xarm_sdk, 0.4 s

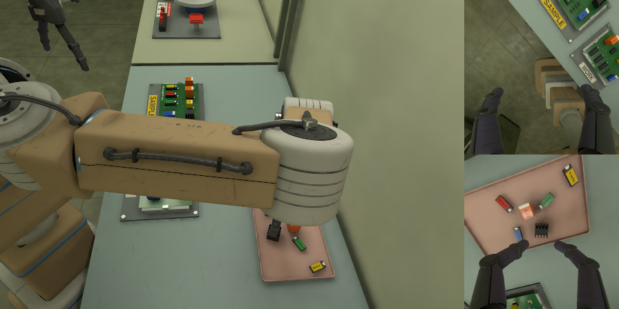R 328 -489 82, -1 0 -100, -94 -33 1, 42, tips 0 -30 146, 0 29 147. L 310 148 275, 0 0 -100, 0 -100 0, 126, tips 0 75 146, 0 -74 147. Base. Camera -62 -591 724, 57 34 -74, 56 -83 5
right.set_servo_cartesian([328.1, -489.0, 82.5, 179.7, 0.3, -70.8])
right.set_gripper_position(284)
right.move_thumb(0.0, -29.6, 145.8)
right.move_index(0.0, 29.2, 146.7)
left.set_servo_cartesian([310.1, 147.6, 274.7, -180.0, 0.0, 0.0])
left.set_gripper_position(850)
left.move_thumb(0.0, 74.6, 146.0)
left.move_index(0.0, -74.1, 146.5)
base.move(0.0, 0.0, 0.0)

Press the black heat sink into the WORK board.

right.set_servo_cartesian([330.8, -494.9, 74.4, 179.8, -0.2, -70.7])
right.set_gripper_position(285)
right.move_thumb(0.0, -29.7, 145.7)
right.move_index(0.0, 29.3, 146.7)
left.set_servo_cartesian([309.7, 147.5, 274.2, -180.0, 0.1, 0.0])
base.move(0.0, -0.3, 0.0)
